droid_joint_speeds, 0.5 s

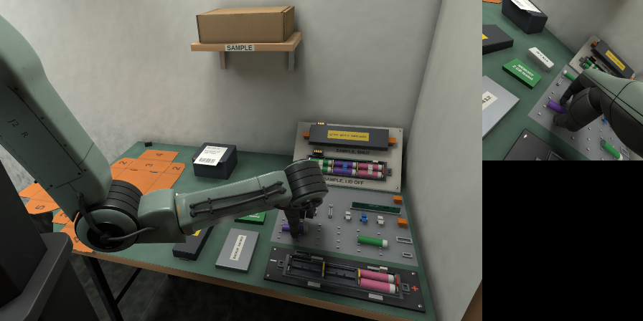R joints 86 10 88 36 -84 -68, 240 -472 20, 3 -1 -100, 95 -30 3, 15, tips 19 32 149, 21 80 150, 8 52 89, -14 48 80. Torso joints 711. Base. Camera -344 -315 578, 86 -4 -51, -9 -99 -6

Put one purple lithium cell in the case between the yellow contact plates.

[0.00, 0.00, 0.00, 0.00, 0.00, 0.00, 0.96, 0.001, 0.015, 0.000, 0.001, -0.016, 0.000, 0.000, 0.000, 0.000, 0.000, 0.000, 0.000, 0.000, 0.000, 0.000, 0.000]
